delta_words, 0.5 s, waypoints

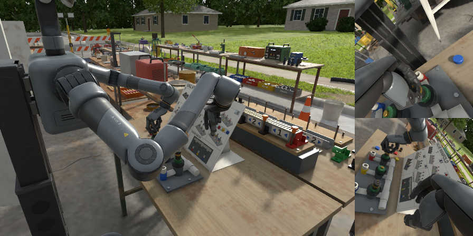R 133 388 798, 0 100 0, -12 0 99, 37, tips 16 20 123, 26 74 124, 6 74 125, -13 40 66. L -128 529 1083, 0 100 0, 83 0 55, 18, tips 17 -29 123, 25 -63 125, 6 -65 125, -14 -43 56. Base. Camera 665, 0 39 92, 100 0 0

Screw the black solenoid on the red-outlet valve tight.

R down 1 open 1t499500500i500500501m500500500r500500500 L right 2 up 2 away 1 cw 14 close 15t503471488i499517494m500515493r500500500 B500500500
